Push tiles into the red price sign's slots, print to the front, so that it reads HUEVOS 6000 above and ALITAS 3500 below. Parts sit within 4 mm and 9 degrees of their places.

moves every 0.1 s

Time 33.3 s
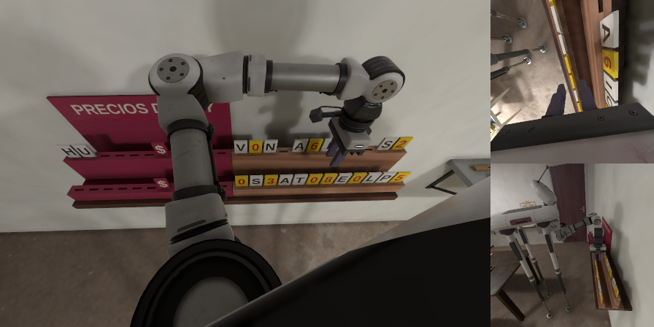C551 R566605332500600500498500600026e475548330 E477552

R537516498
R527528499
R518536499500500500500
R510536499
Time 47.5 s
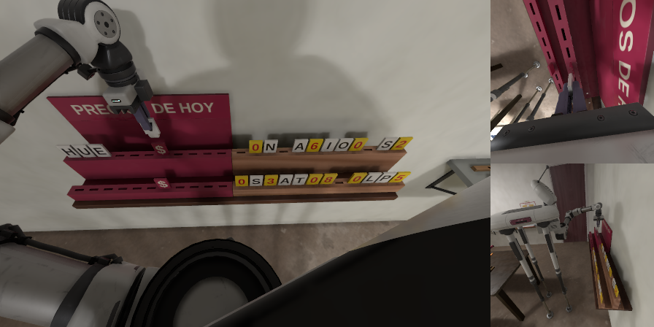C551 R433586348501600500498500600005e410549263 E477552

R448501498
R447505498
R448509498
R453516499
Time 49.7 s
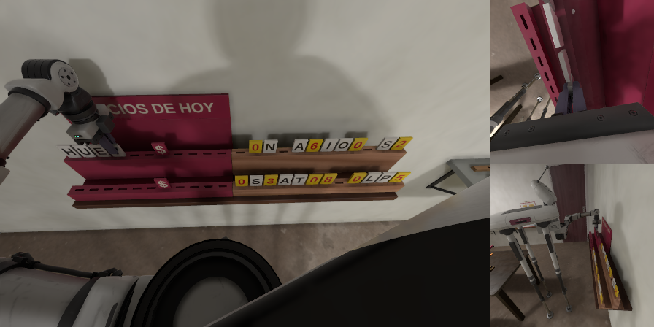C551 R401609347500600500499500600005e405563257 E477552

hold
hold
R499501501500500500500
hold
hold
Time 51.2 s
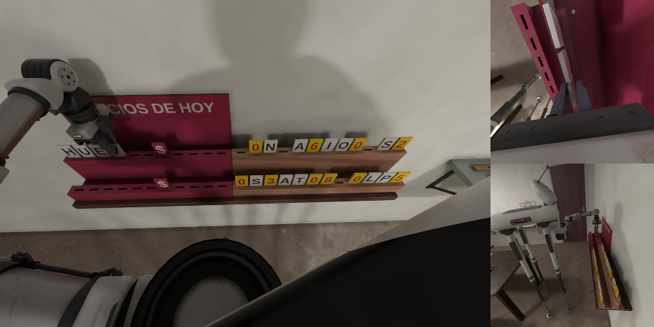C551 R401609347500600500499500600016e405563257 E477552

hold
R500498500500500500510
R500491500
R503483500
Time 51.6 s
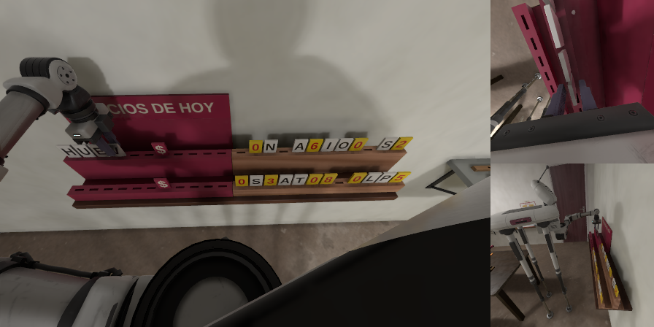C551 R401608347500600500498500600026e406562257 E477552

R510475500
R518473501
R531480501
R543489501
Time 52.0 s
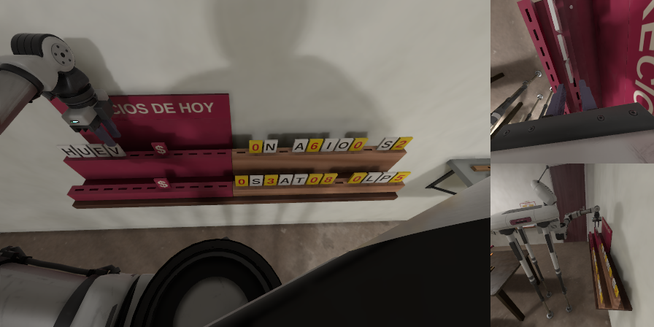C551 R409598347500600500498500600026e407556258 E477552

R550496502
R553499502
R555500502
R555500502
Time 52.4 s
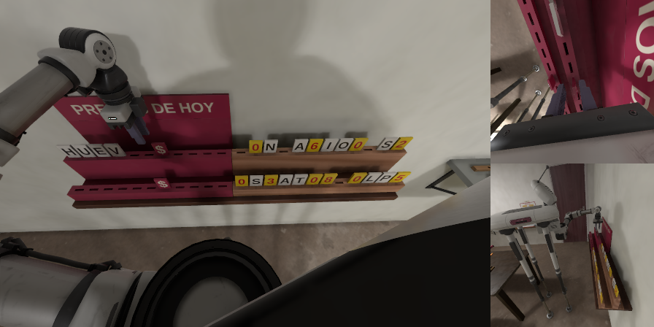C551 R431597348500600500498500600026e408554261 E477552

R555500501499500499500
R555500501
R554500502
R554500502
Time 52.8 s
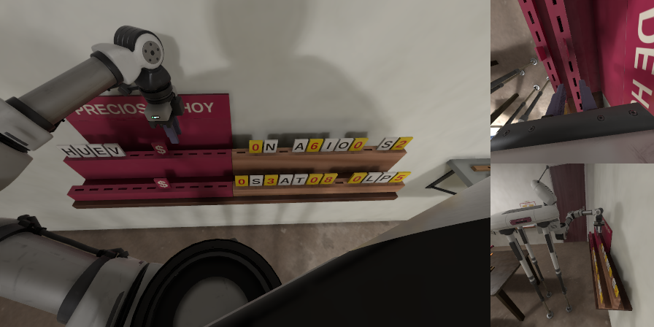C551 R455596348500600500498500600026e411551270 E477552

R555500502
R555500502
R554500502
R554500501
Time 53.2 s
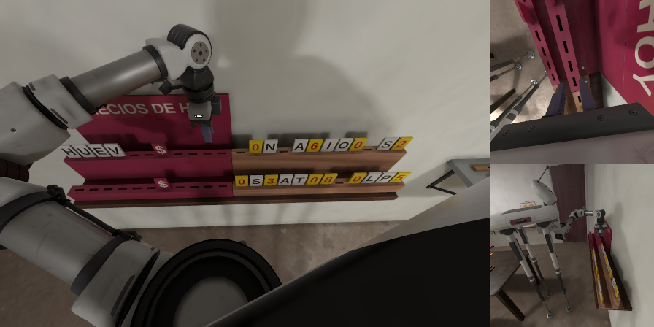C551 R479597349500600500498500600026e417546282 E477552

R554500502500500500500
R554500502e523501539
R555500502e524509542
R554500502
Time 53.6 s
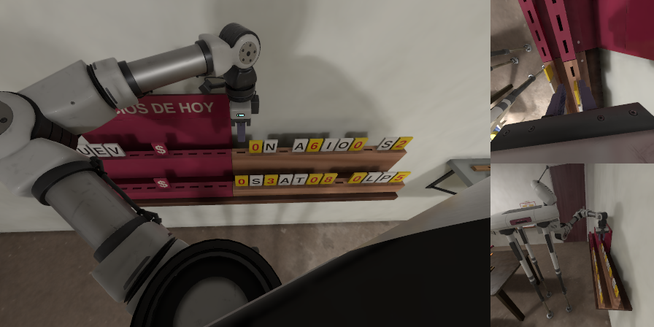C551 R502596349500600500498500600026e427546299 E477552

R554500502
R555500502
R555500502e538505536
R554500502e540512536
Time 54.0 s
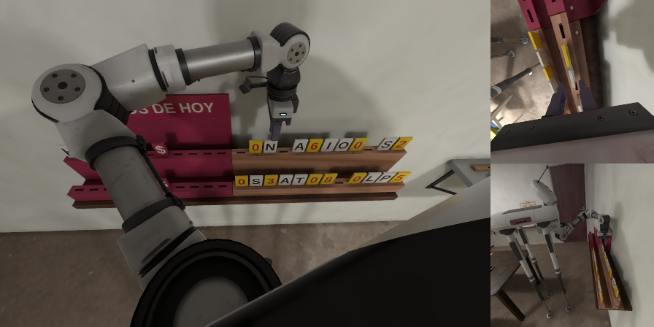C551 R526597350500600500498500600026e443545314 E477552

R554500502e542507531
R554500501500500500500
R555500501
R555500502
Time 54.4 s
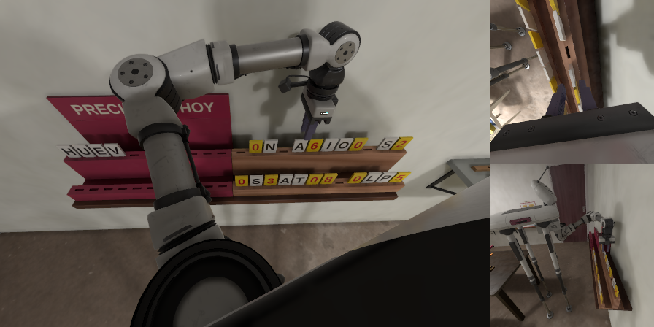C551 R550596350500600500498500600026e463546326 E477552

R554500503
R552502502
R546507501
R538514501
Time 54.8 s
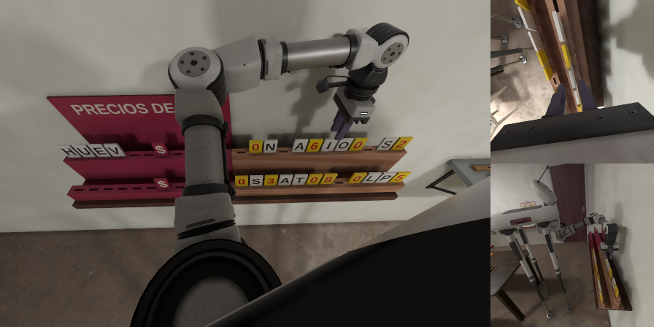C551 R572598350500600500498500600026e483546331 E477552

R525521501
R513524501
R505521501
R502516500
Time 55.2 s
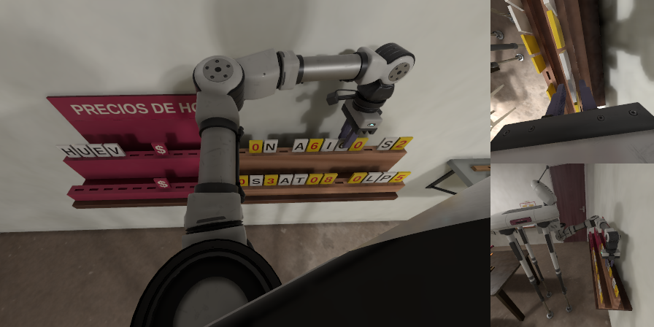C551 R579607351500600500498500600026e490550333 E477552

R500509500
hold
hold
R500499500500500500474
hold
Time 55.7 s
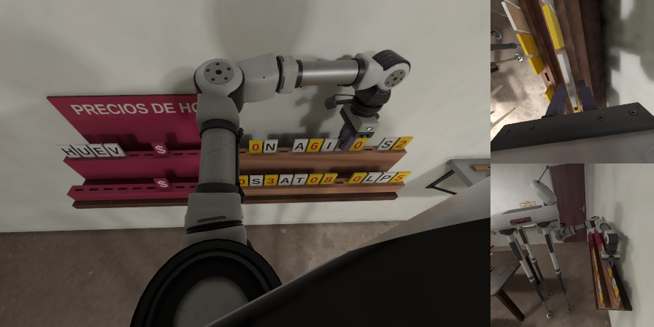C551 R579609351500600500498500600026e490551334 E477552

hold
hold
hold
hold
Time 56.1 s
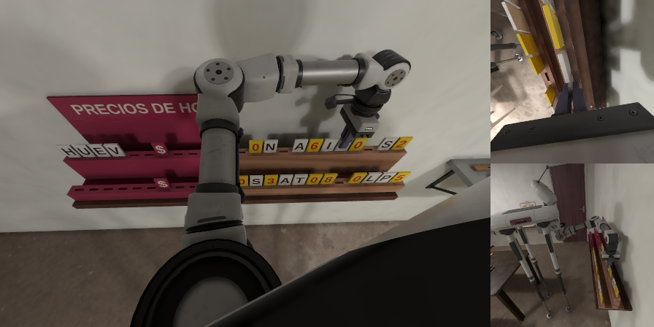C551 R579609351500600500498500600005e490551334 E477552

hold
R500495500
R500488500
R500476500
R500465500
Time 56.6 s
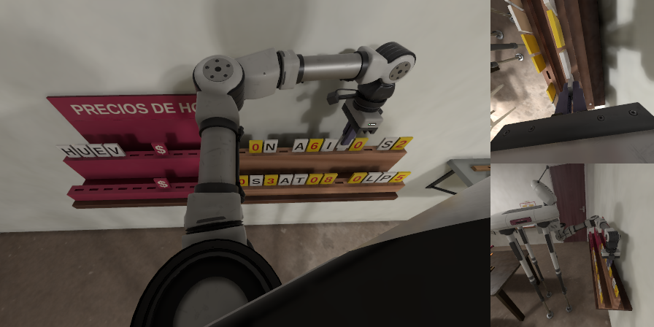C551 R579603351500600500498500600005e490549333 E477552

R497461499
R494462500
R484471500
R471482499
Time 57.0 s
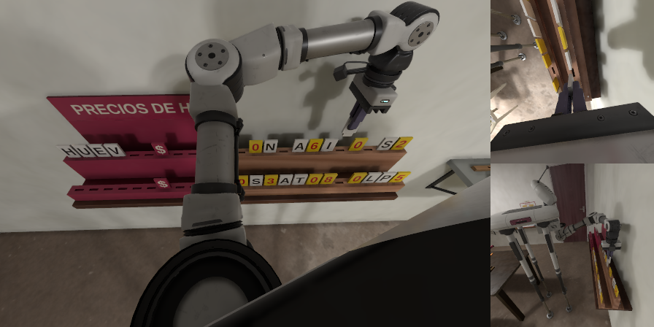C551 R576588351500600500498500600005e488542330 E477552

R457491499
R448497498
R444500498
R444501498
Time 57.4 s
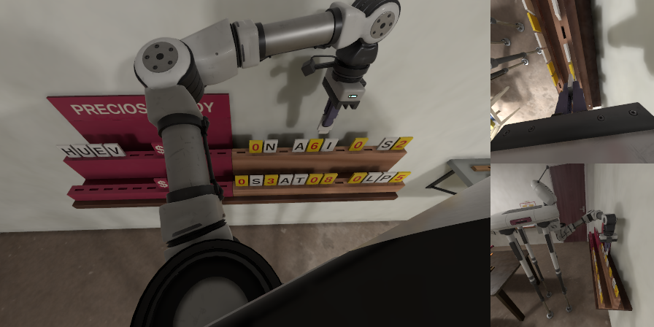C551 R555586350500600501498499600005e468541326 E477552

R444500498
R444500498
R443500498
R443500498
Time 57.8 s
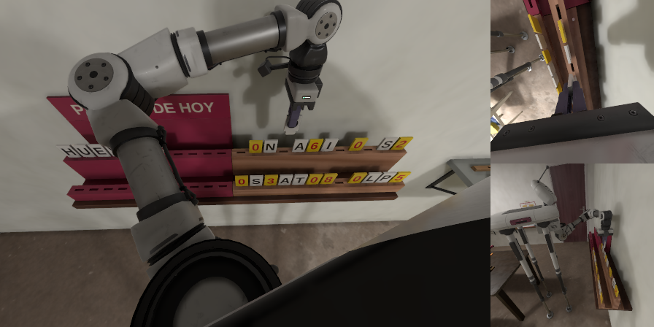C551 R531586350500600500498500600005e447543316 E477552

R444500498
R444500498
R444500498
R444500498
